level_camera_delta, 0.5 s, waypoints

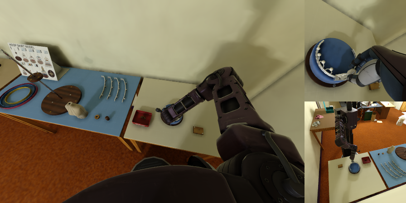R 140 641 307, 0 100 0, 70 0 71, 10, tips 13 27 105, 20 51 106, 5 50 105, -8 36 47, -18 35 43. Base. Head -10 56. Camera 754, 0 83 56, 100 0 0

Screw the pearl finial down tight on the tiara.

R500501500499401501508t500497500i500504500m500504500r500499503l500499503 B500500500 E500499
